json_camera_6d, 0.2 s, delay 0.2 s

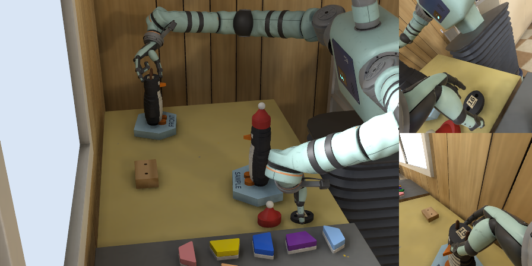R -148 -171 1738, 33 93 -15, -88 24 -42, 30, tips 13 10 105, 12 68 106, 6 37 53. L 243 181 1352, 20 89 42, -17 45 -88, 46, tips 13 1 104, 13 -79 105, 5 -36 62. Base. Camera 805, -2 -89 -45
{"right": {"position": [-0.148, -0.171, 1.738], "rotation": [0.354, -0.266, -0.897, -0.876, 0.241, -0.417], "gripper": 0.030, "thumb": [0.013, 0.010, 0.105], "index": [0.012, 0.068, 0.106], "middle": [0.006, 0.037, 0.053]}, "left": {"position": [0.243, 0.181, 1.352], "rotation": [0.966, -0.104, -0.236, -0.166, 0.449, -0.878], "gripper": 0.046, "thumb": [0.013, 0.001, 0.104], "index": [0.013, -0.079, 0.105], "middle": [0.005, -0.036, 0.062]}, "base": [0.000, 0.000, 0.000]}

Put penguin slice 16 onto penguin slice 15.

{"right": {"position": [-0.149, -0.172, 1.739], "rotation": [0.353, -0.266, -0.897, -0.876, 0.241, -0.417], "gripper": 0.032, "thumb": [0.013, 0.008, 0.105], "index": [0.013, 0.070, 0.106], "middle": [0.006, 0.037, 0.053]}, "left": {"position": [0.244, 0.194, 1.360], "rotation": [0.966, -0.105, -0.236, -0.166, 0.449, -0.878], "gripper": 0.026, "thumb": [0.013, -0.011, 0.104], "index": [0.013, -0.067, 0.105], "middle": [0.005, -0.036, 0.062]}, "base": [0.000, 0.000, 0.000]}
